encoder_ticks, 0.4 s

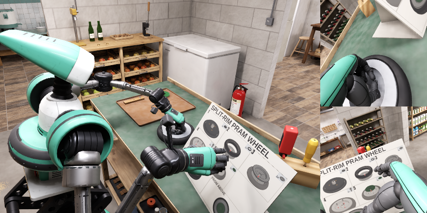R joints -15 36 76 139 79 -77 61, 375 -433 1058, 64 52 -56, 68 -73 9, 96, tips 15 -12 123, 21 106 124, 4 106 125, -13 107 122, -28 104 102. L joints 94 23 -87 92 69 -54 21, 553 -78 845, 1 -1 -100, -63 78 -1, 0, tips 18 -35 106, 19 -54 108, 7 -43 68, -10 -41 61, -22 -40 55. Torso joints 172. Base. Camera -52 -812 1523, 50 72 -48, 82 -57 0
1881,2462,2917,3635,2942,1172,2741,96,15,-12,123,21,106,124,4,106,125,-13,107,122,-28,104,102,3116,2310,1061,3090,2835,1428,2289,0,18,-35,106,19,-54,108,7,-43,68,-10,-41,61,-22,-40,55,172,0,0,2048

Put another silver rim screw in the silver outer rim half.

1881,2462,2918,3635,2942,1172,2741,96,15,-12,123,21,106,124,4,106,125,-13,107,122,-28,104,102,3115,2309,1060,3090,2833,1429,2290,6,18,-31,107,18,-59,108,7,-44,69,-10,-41,61,-21,-39,56,172,0,0,2048
